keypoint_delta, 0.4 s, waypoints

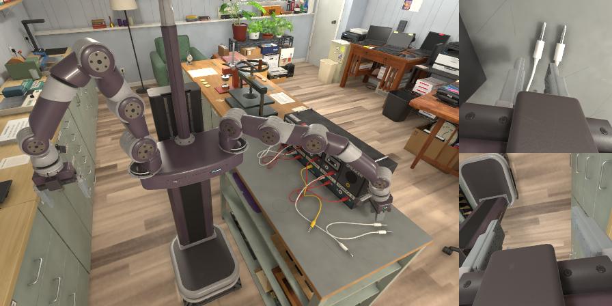R -523 586 518, 0 100 0, -92 0 -39, 94. L 614 814 624, 30 95 1, 1 0 -100, 30. Base. Camera 889, 0 62 79, 100 0 0

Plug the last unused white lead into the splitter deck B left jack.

R500500500500500500500500500 L501564497526489498529489498 B500500500
